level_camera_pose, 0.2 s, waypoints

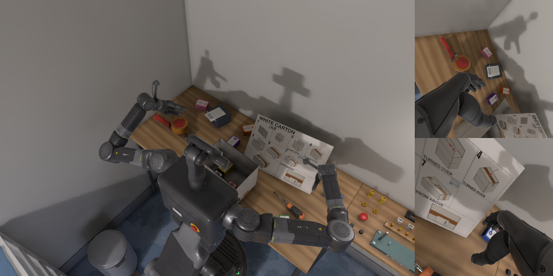R 511 1333 757, -13 98 -12, 62 17 76, 76, tips 15 1 125, 21 92 126, 4 92 125, -12 93 122, -28 94 107. L -168 1139 1108, 93 36 -4, 23 -68 -70, 76, tips 15 -1 124, 21 -92 125, 4 -92 125, -12 -93 122, -27 -94 107. Base. Camera 2273, -3 78 62, 100 3 0
R628833439487598488562517576076t500500500i500500500m500500500r500500500l500500500 L458785527593536496523432430076t500500500i500500500m500500500r500500500l500500500 B500500500

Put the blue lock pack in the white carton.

R653843440480597484577526559076l500499500 L458785527593536496523433430076t500499500i500501500m500501500r500501500
